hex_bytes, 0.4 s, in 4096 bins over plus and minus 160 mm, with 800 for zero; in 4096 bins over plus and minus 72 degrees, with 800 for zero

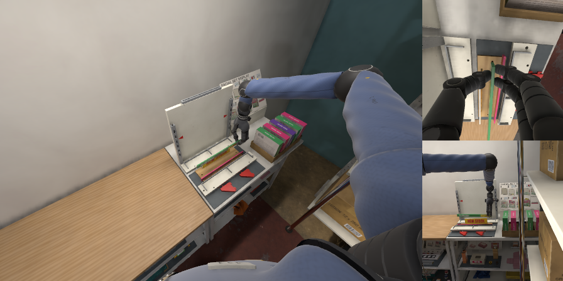R 180 760 729, -3 100 -9, 62 -5 -78, 1, tips 0 -12 176, 15 11 178, -15 11 178. Base. Camera 1747, 0 72 69, 100 0 0

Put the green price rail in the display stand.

8084FF85482283E80EFFF800800800800800800800800800800800800
